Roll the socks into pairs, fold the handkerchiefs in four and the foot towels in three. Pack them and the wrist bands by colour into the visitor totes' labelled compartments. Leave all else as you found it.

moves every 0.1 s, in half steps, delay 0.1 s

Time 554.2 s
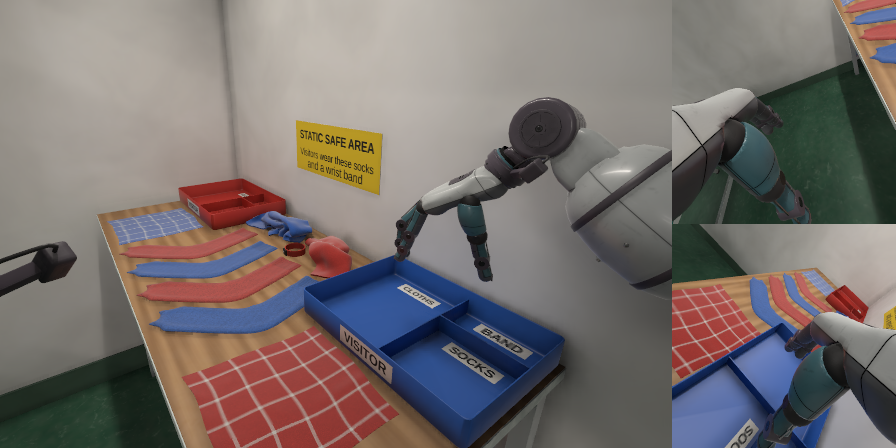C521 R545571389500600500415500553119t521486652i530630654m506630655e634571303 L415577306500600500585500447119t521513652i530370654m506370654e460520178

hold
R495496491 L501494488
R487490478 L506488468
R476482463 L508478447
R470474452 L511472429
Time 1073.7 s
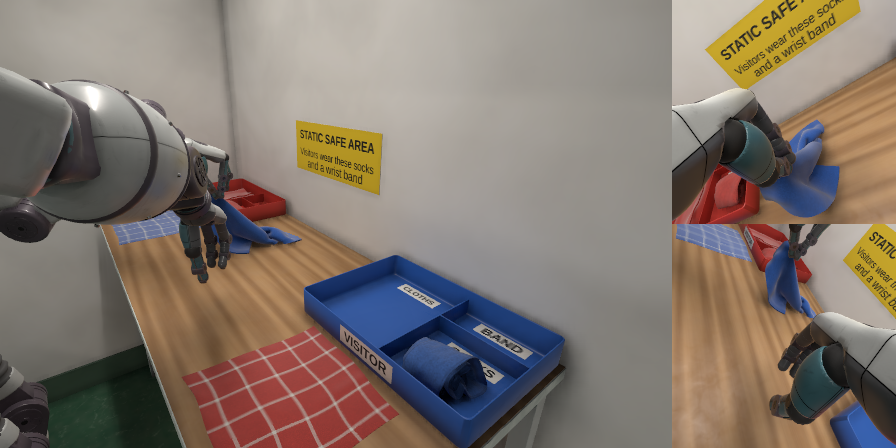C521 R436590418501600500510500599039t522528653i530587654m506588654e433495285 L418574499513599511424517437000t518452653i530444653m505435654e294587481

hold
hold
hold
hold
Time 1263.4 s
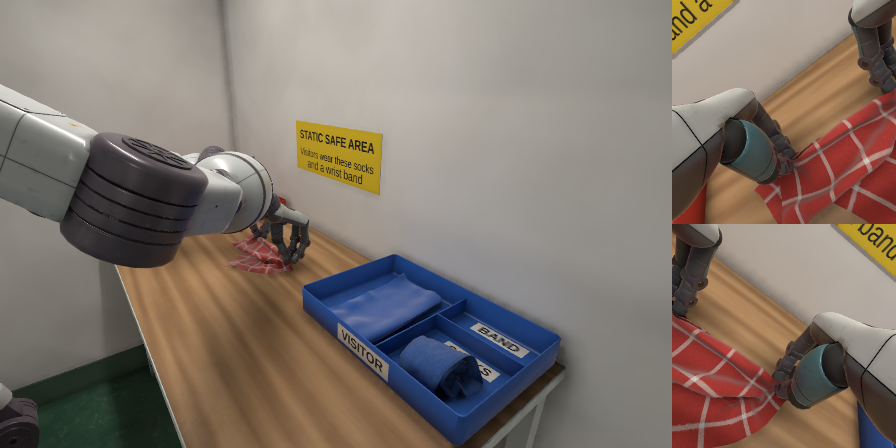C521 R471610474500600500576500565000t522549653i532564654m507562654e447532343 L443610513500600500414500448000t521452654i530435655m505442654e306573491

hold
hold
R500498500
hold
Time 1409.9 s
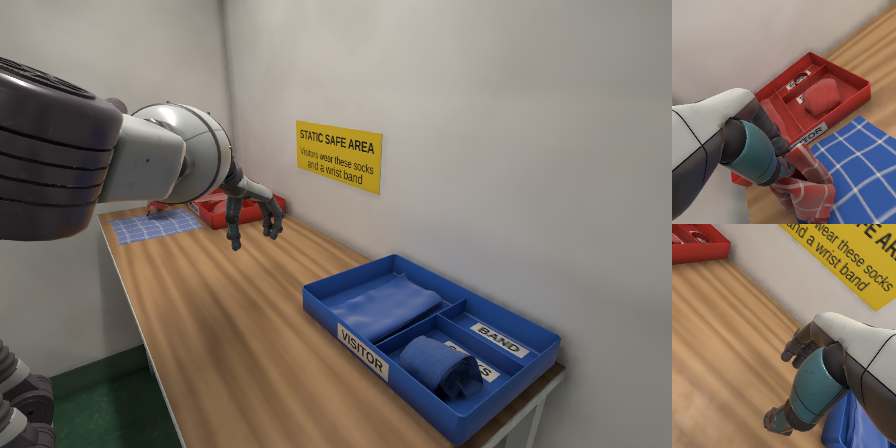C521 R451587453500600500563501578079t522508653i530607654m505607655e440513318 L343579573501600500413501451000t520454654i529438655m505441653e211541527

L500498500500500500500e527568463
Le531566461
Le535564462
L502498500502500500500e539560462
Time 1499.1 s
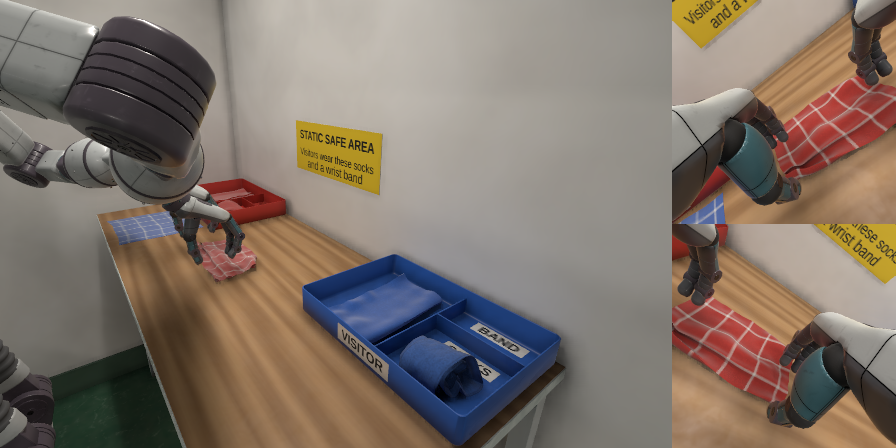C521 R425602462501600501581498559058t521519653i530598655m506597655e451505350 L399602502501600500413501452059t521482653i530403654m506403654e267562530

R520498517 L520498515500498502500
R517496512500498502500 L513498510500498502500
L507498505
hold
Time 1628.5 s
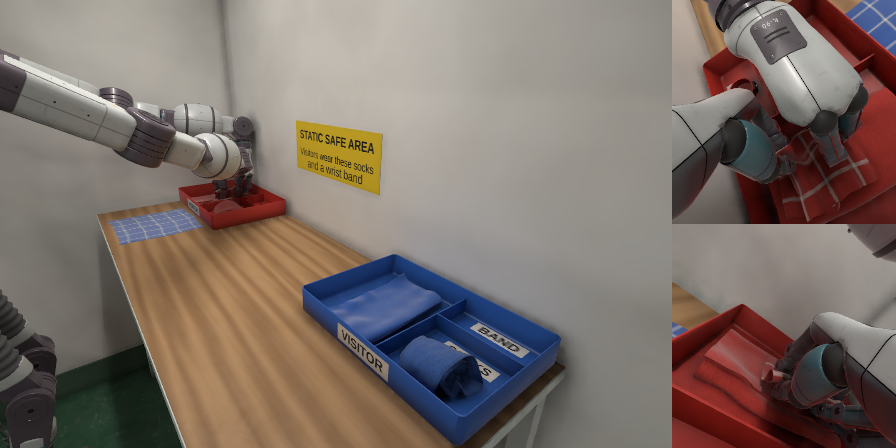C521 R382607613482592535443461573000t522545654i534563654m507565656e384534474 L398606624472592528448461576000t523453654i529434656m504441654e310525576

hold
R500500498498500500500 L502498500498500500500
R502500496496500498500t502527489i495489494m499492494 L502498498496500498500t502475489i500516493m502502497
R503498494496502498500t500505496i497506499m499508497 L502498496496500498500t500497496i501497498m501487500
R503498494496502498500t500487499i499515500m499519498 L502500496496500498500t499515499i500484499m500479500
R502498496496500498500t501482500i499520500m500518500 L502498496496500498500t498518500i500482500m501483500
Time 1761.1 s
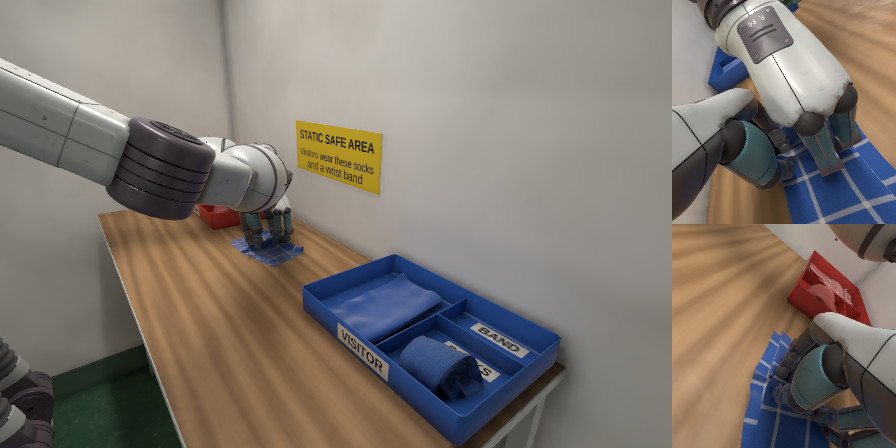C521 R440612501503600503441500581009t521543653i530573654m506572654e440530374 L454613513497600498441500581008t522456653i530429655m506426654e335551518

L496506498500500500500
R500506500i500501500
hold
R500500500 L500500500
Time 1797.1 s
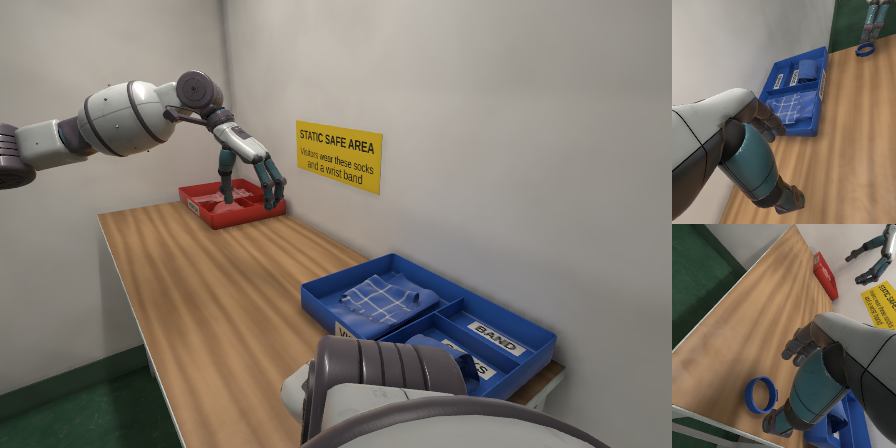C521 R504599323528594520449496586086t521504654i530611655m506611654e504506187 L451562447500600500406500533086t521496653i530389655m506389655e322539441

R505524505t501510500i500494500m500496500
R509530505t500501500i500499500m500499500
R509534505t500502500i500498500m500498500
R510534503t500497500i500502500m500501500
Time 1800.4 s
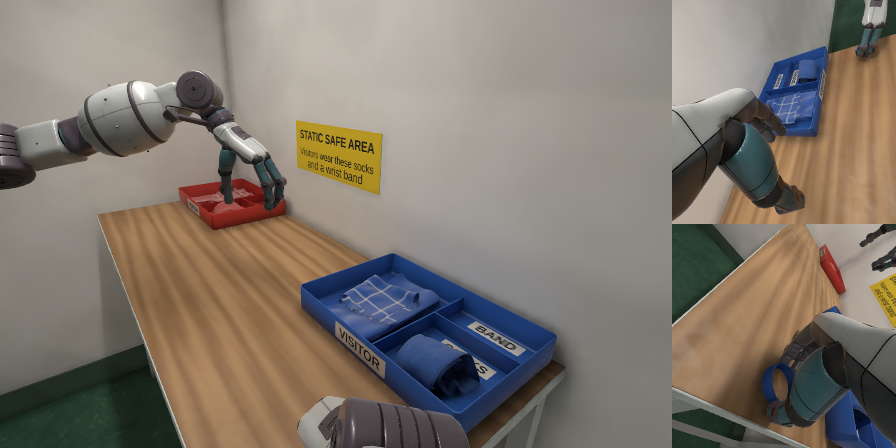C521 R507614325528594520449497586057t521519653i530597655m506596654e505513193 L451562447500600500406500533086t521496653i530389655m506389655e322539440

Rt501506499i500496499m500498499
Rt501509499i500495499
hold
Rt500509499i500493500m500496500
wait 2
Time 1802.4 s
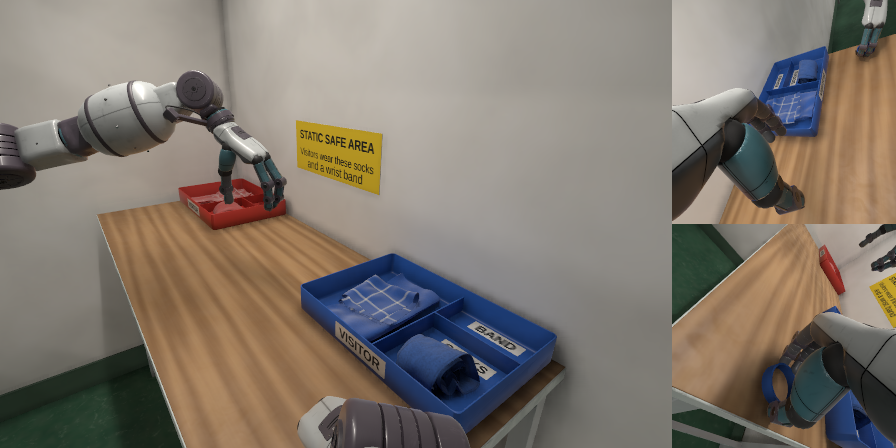C521 R507614325527594520449496586054t521520653i530595655m506594655e505512192 L451562447500600500406500533086t521496653i530389655m506389655e322539440

R507440509
R508434513
R519436523
R528444532
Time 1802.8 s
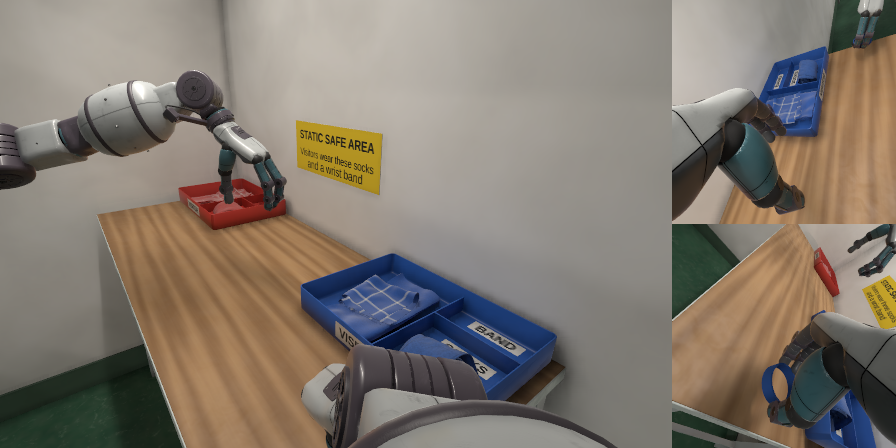C521 R509601328528594520449496586054t521520653i530595655m506594655e506508191 L451562447500600500406500533086t521496653i530389655m506389655e322539440

R541456545
R550468554
R553474559
R557474559e528504554
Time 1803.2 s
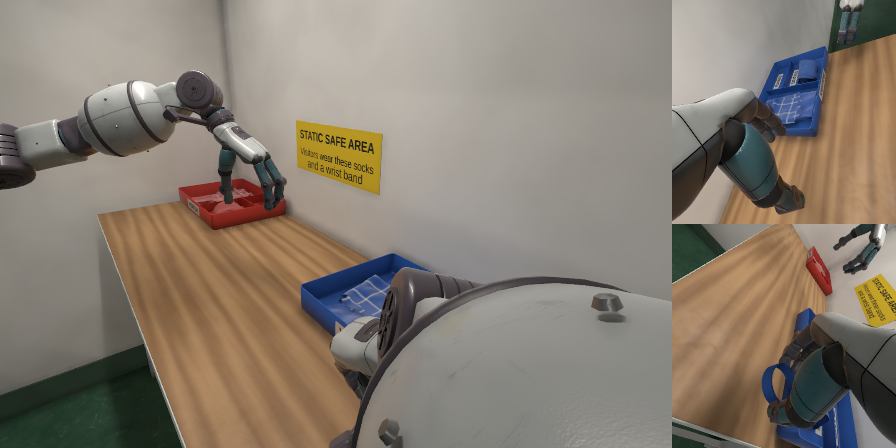C521 R519593338527594520449496586054t521520653i530595655m506594655e511509199 L451562447500600500406500533086t521496653i530389655m506389655e322539440

R557474561e527502556
R555476561e525506555
R555482561e523510557
R557486559
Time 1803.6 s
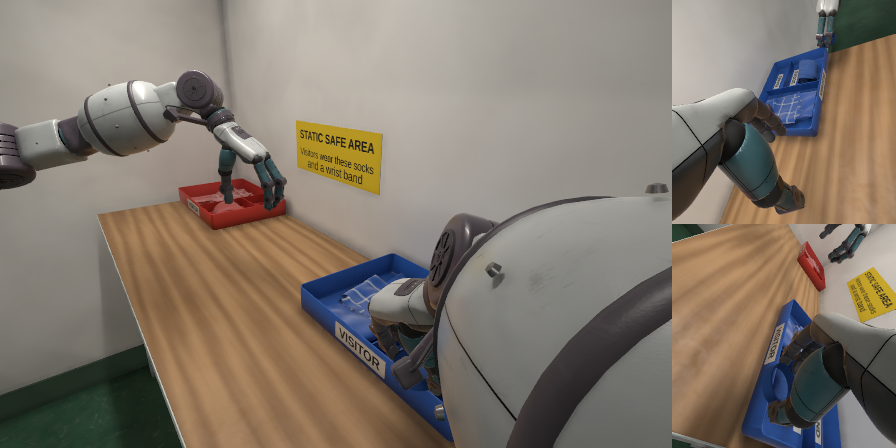C521 R531588351527594520449496586054t521520653i530595655m506594655e516510211 L451563447500600500406500533086t521496653i530389655m506389655e322539440

R559490562
R559498562
R559504562
R559506560e516510568
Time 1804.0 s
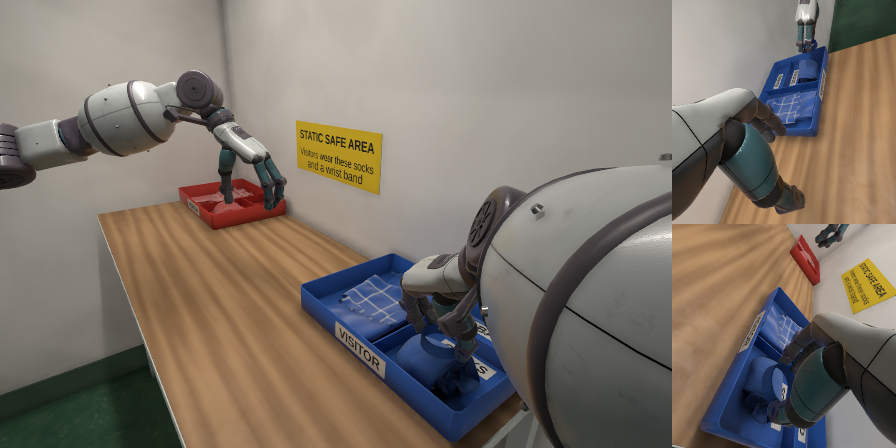C521 R543587364527594520449496586054t521520653i530595655m506594655e520513225 L451562447500600500406500533086t521496653i530389655m506389655e322539440

R561504560
R561504562
R559508562500502498500
R559508560
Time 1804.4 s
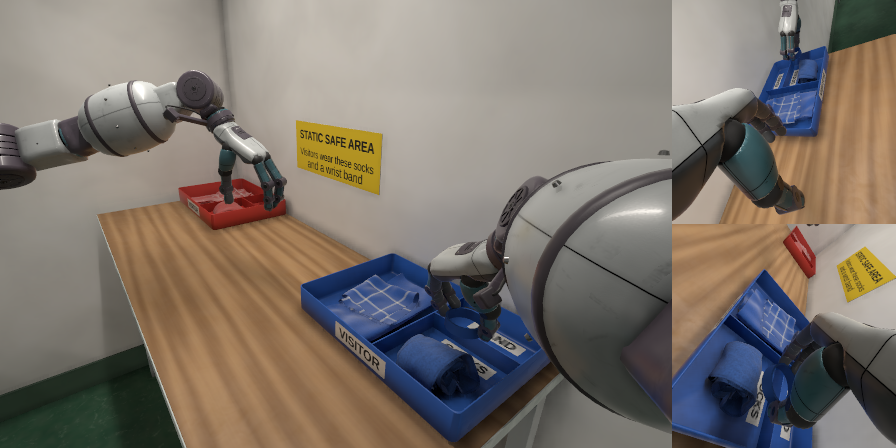C521 R556588377527594520449496586054t521520653i530595655m506594655e523516240 L451562447500600500406500533086t521496653i530389655m506389655e322539441

R556516555
R554524553e499512576
R545534546
R538534539
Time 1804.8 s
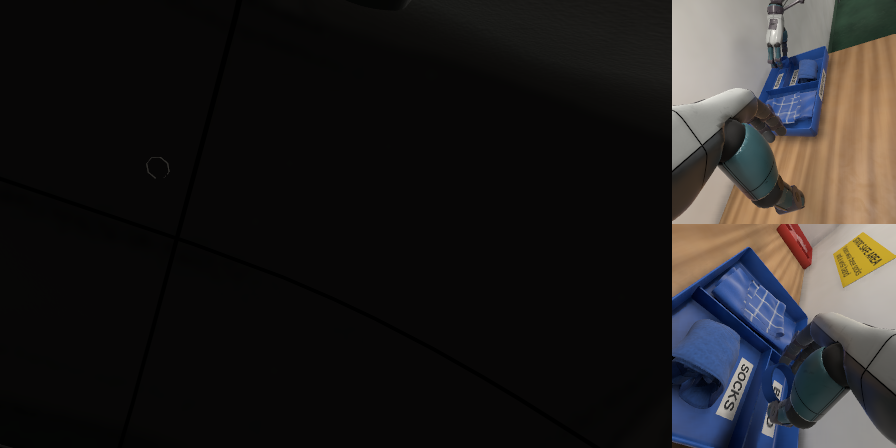C521 R567592388527594520449496586054t521520653i530595655m506594655e522519256 L451562447500600500406500533086t521496653i530389655m506389655e322539440

R527534527
R520526519
R513512510
hold
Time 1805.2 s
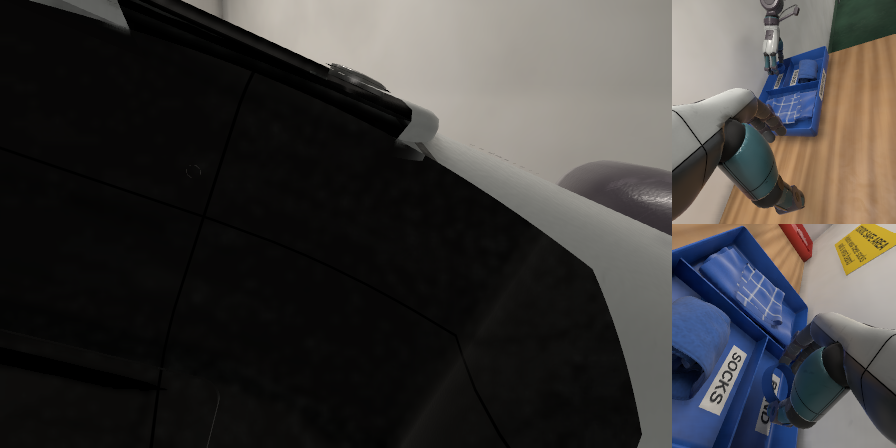C521 R572598392527594520449496586054t521520653i530595655m506594655e521523265 L451562447500600500406500533086t521496653i530389655m506389655e322539440

hold
hold
hold
hold
hold
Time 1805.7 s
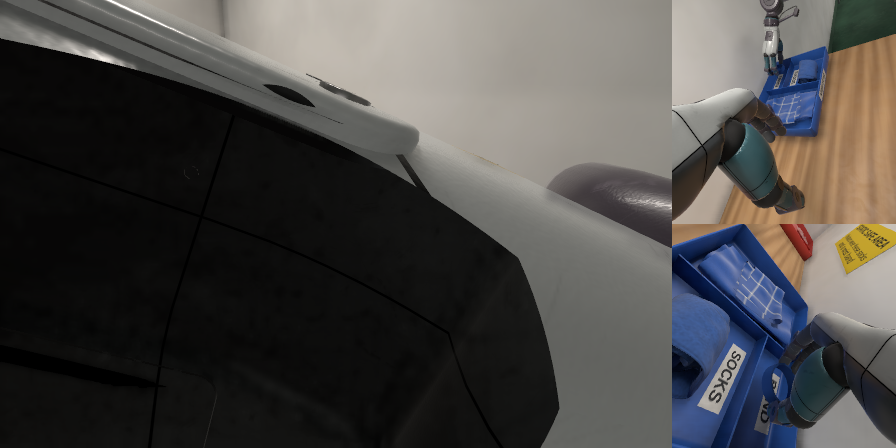C521 R572598392527594520449496586054t521520653i530595655m506594655e521523265 L451562447500600500406500533086t521496653i530389655m506389655e322539440

hold
R500502500
hold
hold
hold
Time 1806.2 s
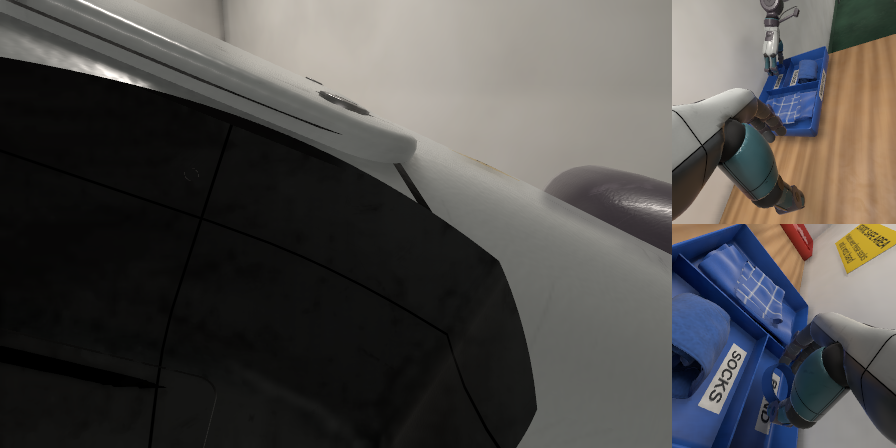C521 R572598392527594520449496586054t521520653i530595655m506594655e521523265 L451562447500600500406500533086t521496653i530389655m506389655e322539440

R502506502
R505514505
R507524507
R509528509
R509530509
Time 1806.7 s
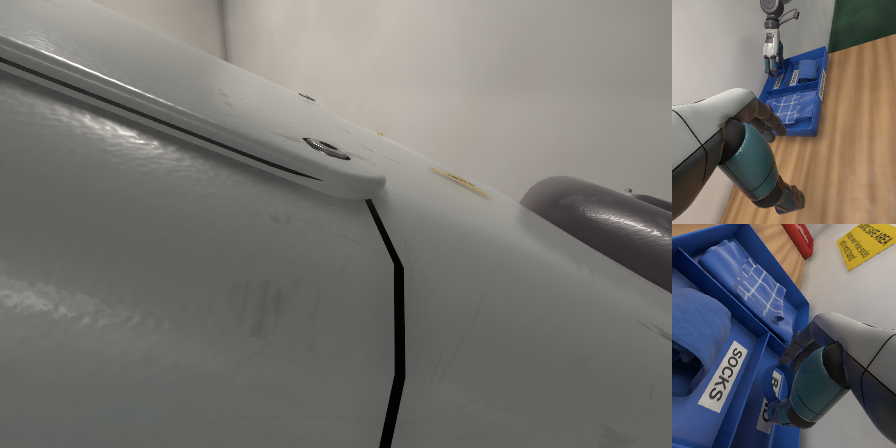C521 R573602393527594520449496586054t521520653i530595655m506594655e519525268 L451562447500600500406500533086t521496653i530389655m506389655e322539440

R509530509
R507530507
R505532505e494508519
R504526502
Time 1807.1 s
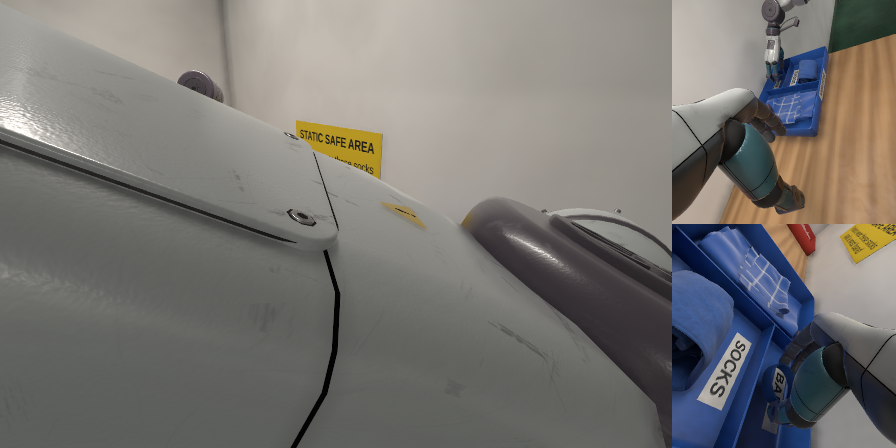C521 R575608395527594520449496586054t521520653i530595655m506594655e517528273 L451562447500600500406500533086t521496653i530389655m506389655e322539440

R504516502
R502506500500500498500
R500502500
hold
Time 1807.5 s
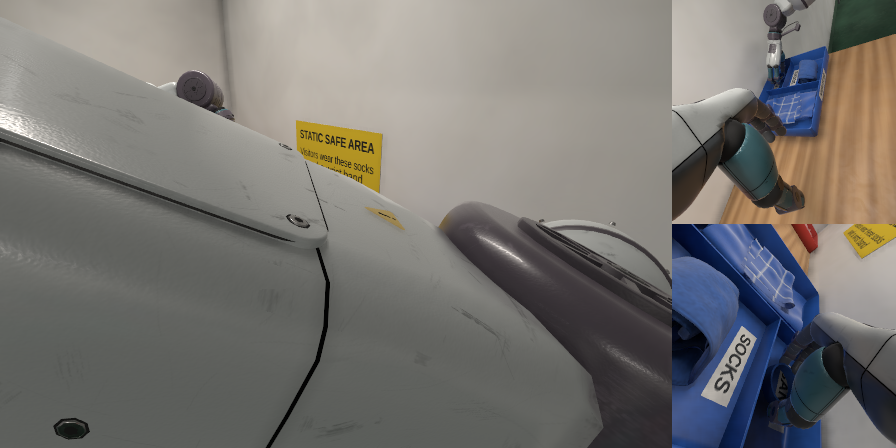C521 R575611395528594521449496586054t521520653i530595655m506594655e517529274 L451562447500600500406500533086t521496653i530389655m506389655e322539441

hold
R500502500
R500504500
R500506500
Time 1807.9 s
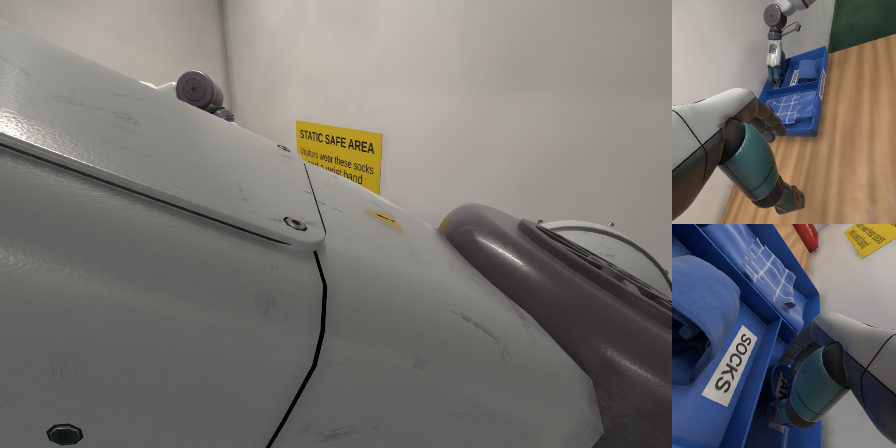C521 R575611395528594521449496586054t521520653i530595655m506594655e517529274 L451562447500600500406500533086t521496653i530389655m506389655e322539440

R500506500
R500508500
R500508500
R500508500
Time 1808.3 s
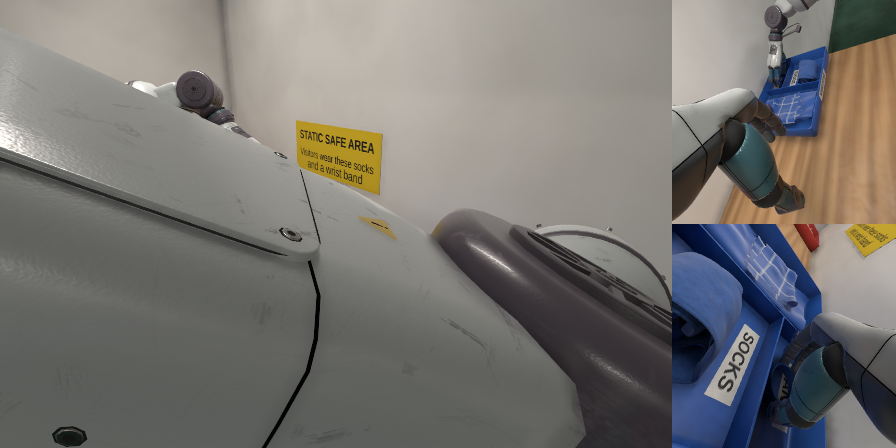C521 R575613395528594521449496586054t521520653i530595655m506594655e516530275 L451562447500600500406500533086t521496653i530389655m506389655e322539440

R500498500
hold
hold
hold
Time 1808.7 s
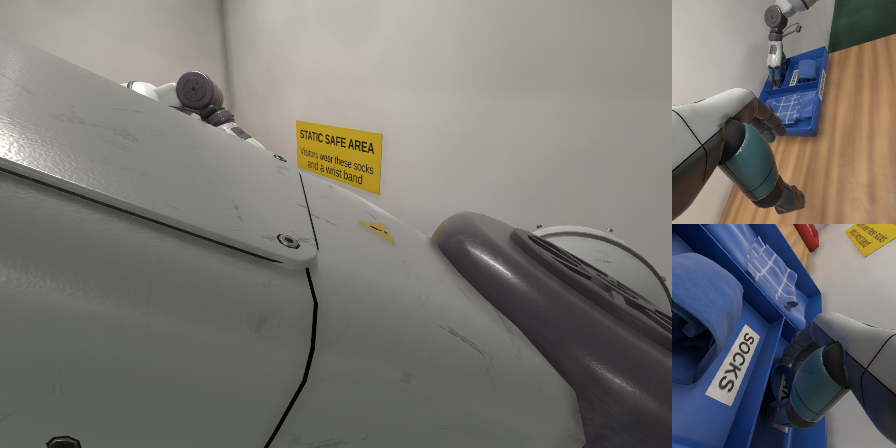C521 R575612395528594521449496586054t521520653i530595655m506594655e516530275 L451562447500600500406500533086t521496653i530389655m506389655e322539440

hold
hold
R500498500t501505500i500497500m500498500
R500498500t500501500i500499500m500499500
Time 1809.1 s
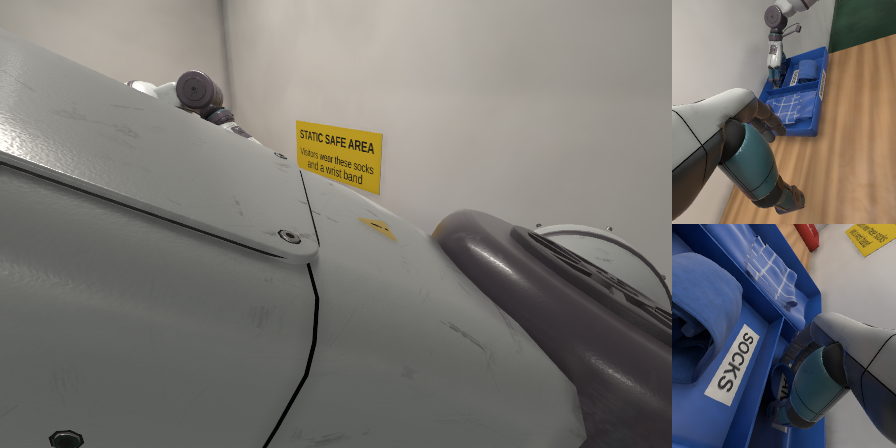C521 R575612395528594521449496586055t521520653i530595655m506594655e516530275 L451562447500600500406500533086t521496653i530389655m506389655e322539440

Rt500499500i500501500m500501500
hold
Rt500499500i500501500m500501500
Rt500499500i500501500m500502500
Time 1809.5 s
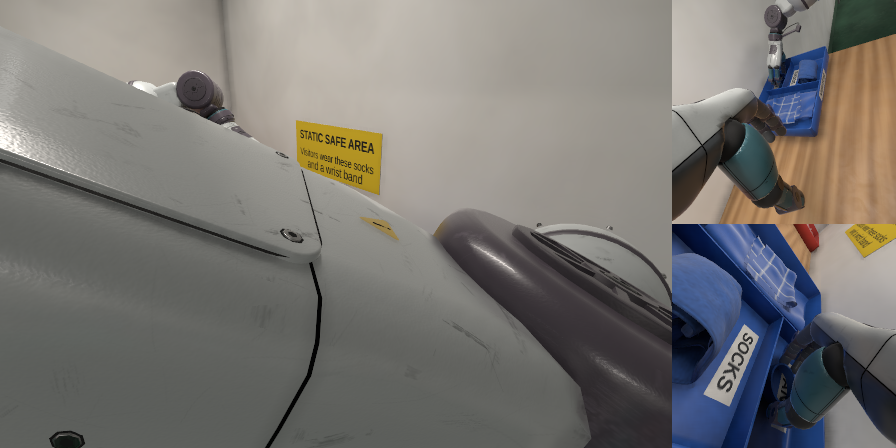C521 R575612395528594521449496586058t521518653i530597655m506595655e517529275 L451562447500600500406500533086t521496653i530389655m506389655e322539440

Rt500495500i500505500m500505500
Rt500493500i500508500m500509500
Rt500493500i500508500m500509500
hold
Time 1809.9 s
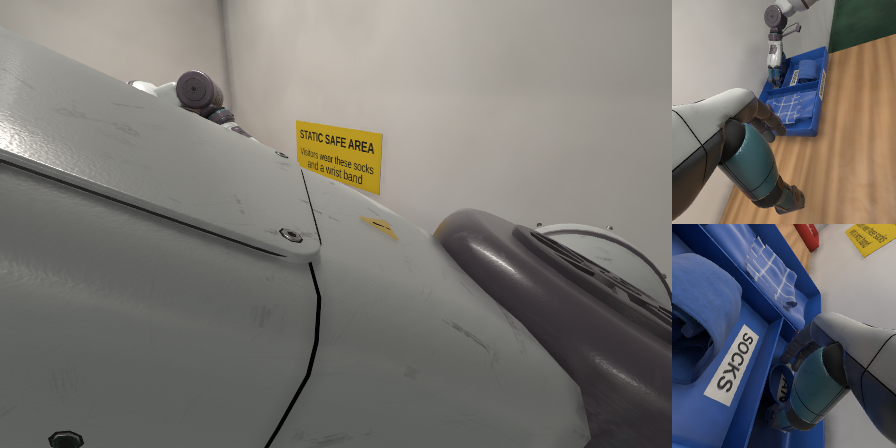C521 R575612395528594521449496586072t521512653i530604655m506604655e517529275 L451562447500600500406500533086t521496653i530389655m506389655e322539440

hold
hold
hold
hold
hold
Rt501500500
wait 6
R498486500
R494470497
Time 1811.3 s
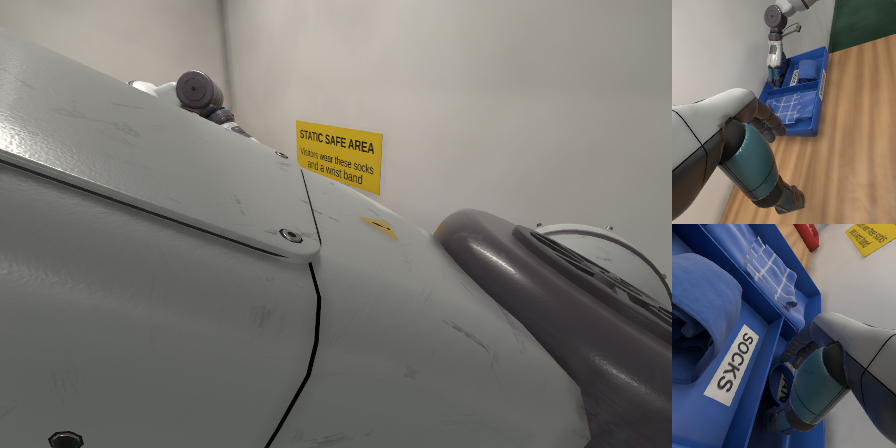C521 R575611395528594521449496586076t522510653i530606655m506606655e517529274 L451562447500600500406500533086t521496653i530389655m506389655e322539440

R493454493498500500500
R487448490
R485442490500500502500
R485440488e518468464
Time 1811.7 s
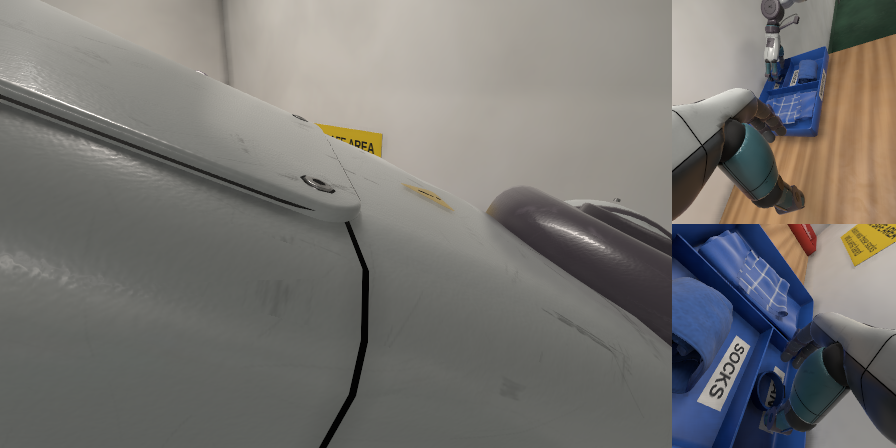C521 R573601393528594520449497586076t522510653i530606655m506606655e520524267 L451562447500600500406500533086t521496653i530389655m506389655e322539440

R483440488e518466464
R481440488e514468465
R478442483500500504500e512470465
R476444481497502506500
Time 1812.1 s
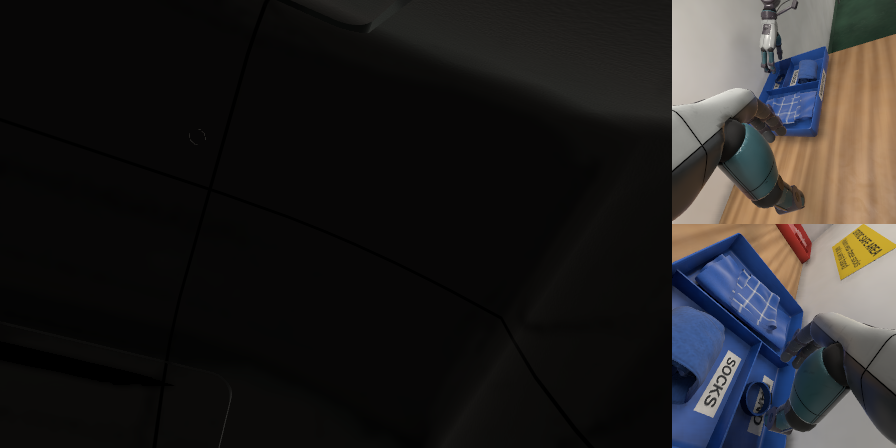C521 R569588390528594520450497586076t522510653i530606655m506606655e523517259 L451562447500600500406500533086t521496653i530389655m506389655e322539440

R473448477497504508500
R471452474495506509500
R473456475495506511500
R478460479497506510500
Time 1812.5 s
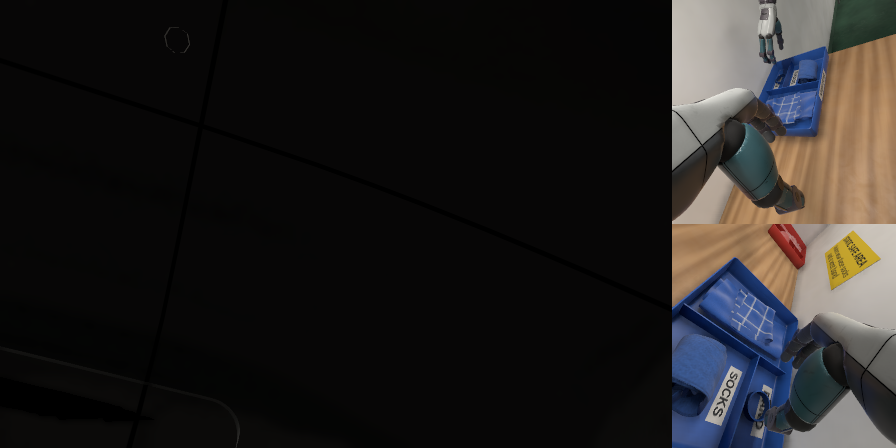C521 R563578385523596516453497588076t522510653i530606655m506606655e525512252 L451562447500600500406500533086t521496653i530389655m506389655e322539440

R482472484497504508500
R485480488497502506500
R493488493
hold
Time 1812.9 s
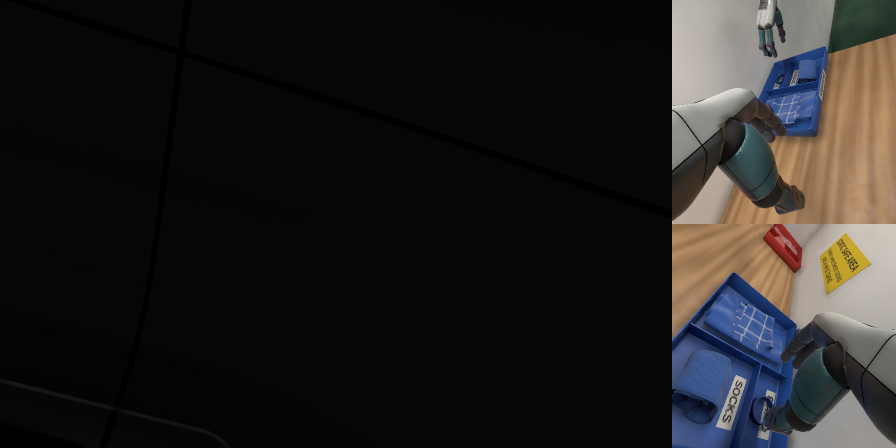C521 R559573382520597514455496589076t522510653i530606655m506606655e525509248 L451562447500600500406500533086t521496653i530389655m506389655e322539440

hold
hold
R492496487500504502500t500498500i499502499m500502499 L498498500t501502500i500498500m500498500
R481490472500508504500t500495500i499505499m500505499e502486464 L496496498500498500500t501505500i500494500m500494500
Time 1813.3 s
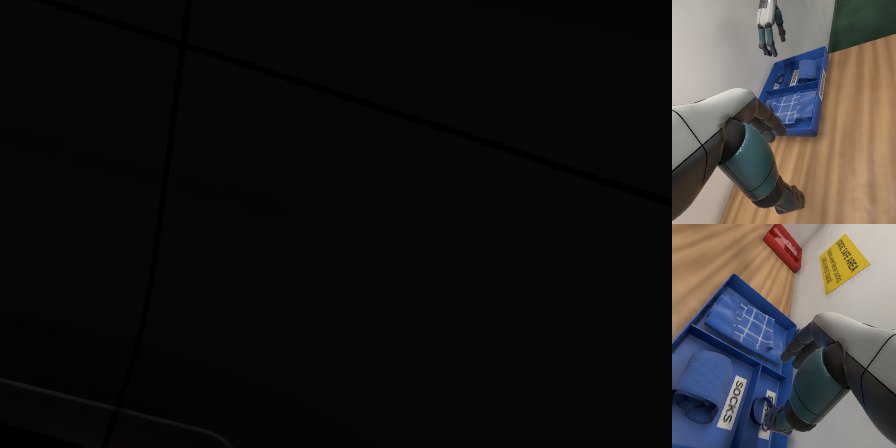C521 R559573382519597514456496590077t522510653i530607655m506607655e525509247 L451562447500600500406500533087t521496653i530388655m506388655e321539440

R473486454497510506500t500491500i500508500m500508500 L495494495t500509500i500491500m500491500
R468484446497510508500t500489500i500510500m500510500 L493494493500498500500t500510500i500490500m500490500
R467482440497512508500t500489500i500510500m500511500 L493496493500496500500t500510500i500491500m500489500
R465482437497514508500t500489500i500510500m500511500 L493498495t500509498i500494499m500490499
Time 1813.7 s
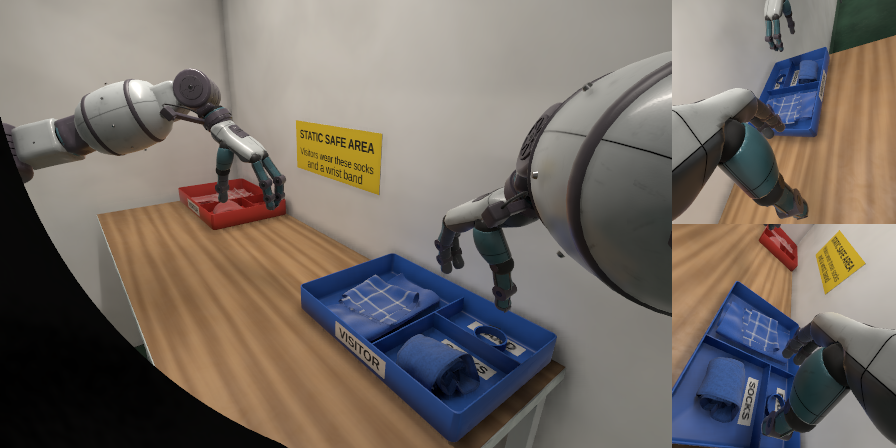C521 R553570371516598510464496593101t521497653i530618655m505618654e525506235 L450561446500600500405500531112t521508653i530376655m506376655e320539440

R464482435495514509500t500490499m500511500 L493496495500496500500i500495499m500494500
R464482435495512509500t500493499i500505500m500508500e490476434 L491496495i500496499m500497500
R465482437495512509500t500496499i500505499e488474436 L491498495500496500500
R463482437497514510500e486476436 L493498495
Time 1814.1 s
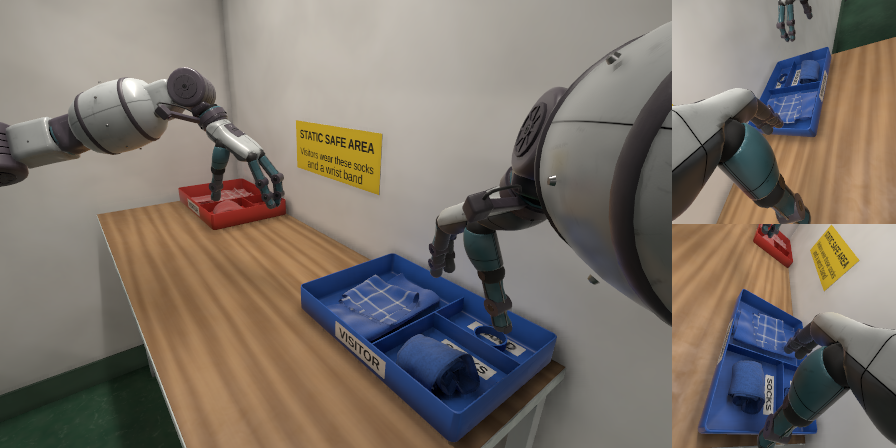C521 R545566357512599506473497596119t521487652i530628654m505630654e522501221 L448561445500600500404500528119t521514651i530370653m506370655e317538440

R463482437497514510500 L493496493500498500500
R464484435495512509500 L493498493500496500500
R465482437495512509500 L493496495
R465482437495514509500 L493496495500496500500
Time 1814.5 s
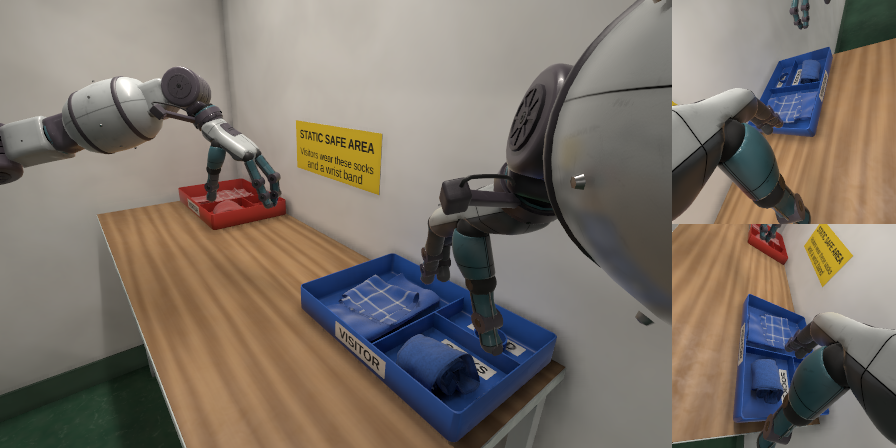C521 R537562344506600503483498599119t521486652i530630654m505630654e518497207 L447560444501600500403501526119t521514651i530370653m506370655e315537440

R467486442495512509500 L493498495
R472486450497510508500 L495498495
R479490461497508506500 L497500496500498502500
R485492472498506504500 L496500498
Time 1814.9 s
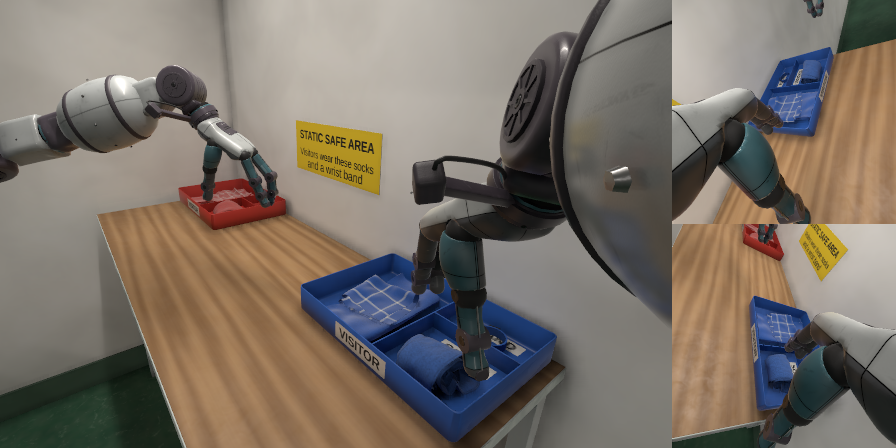C521 R530560333501600500491500600119t521486652i530630654m505630654e513494197 L445560443500600500403500524119t521514651i530370653m506370655e313537440

R492496485
hold
hold
hold
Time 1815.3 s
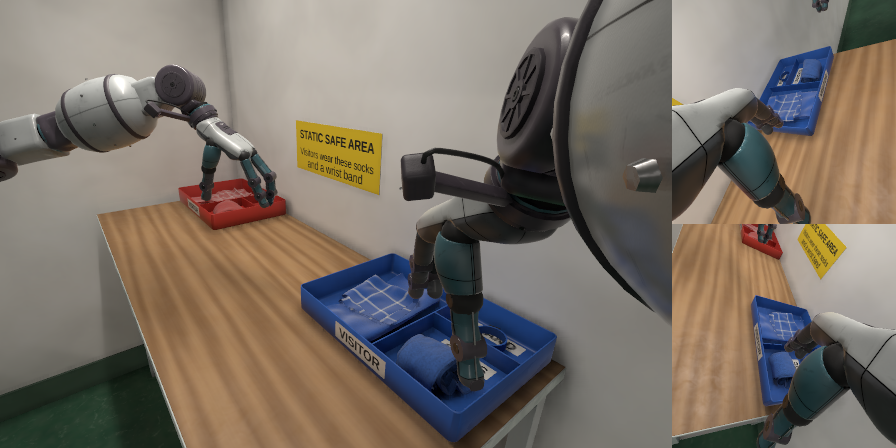C521 R529559331500600500492500600119t521486652i530630654m505630654e512493195 L445560442500600500403500524119t521514651i530370653m506370655e313536440

hold
hold
R500498502 L500498500
hold
hold
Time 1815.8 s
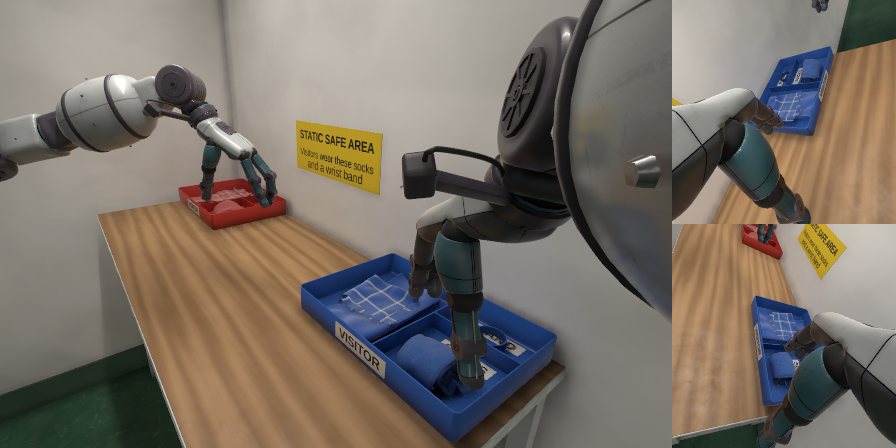C521 R529559331500600500492500600119t521486652i530630654m505630654e512493195 L445559442500600500403500524119t521514651i530370653m506370655e313536440

hold
hold
hold
hold
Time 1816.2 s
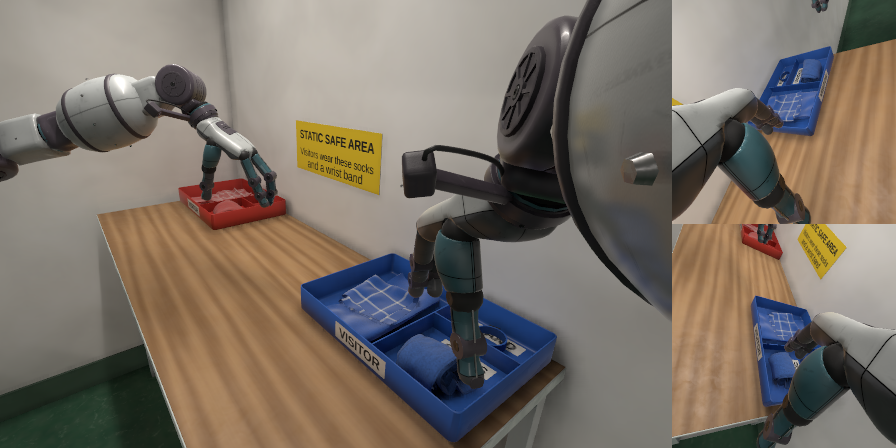C521 R529559331500600500492500600119t521486652i530630654m505630654e512493195 L445559443500600500403500524119t521514651i530370653m506370655e313536440

hold
hold
hold
hold
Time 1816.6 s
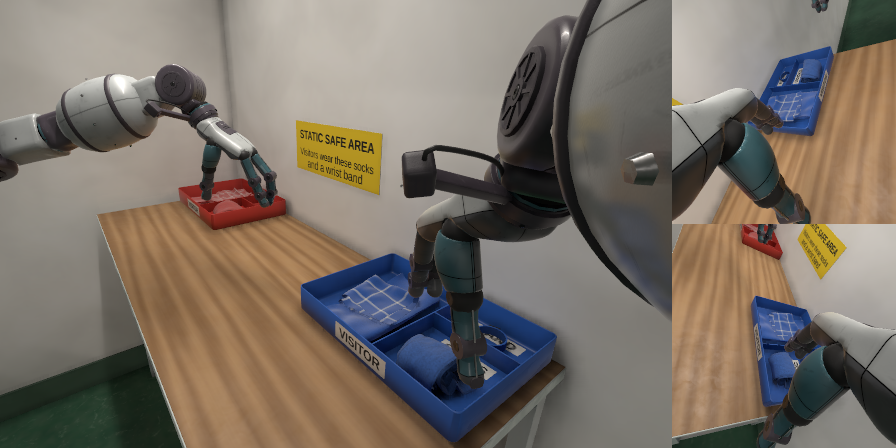C521 R529559331500600500492500600119t521486652i530630654m505630654e512493195 L445559443500600500403500524119t521514651i530370653m506370655e313536440

done
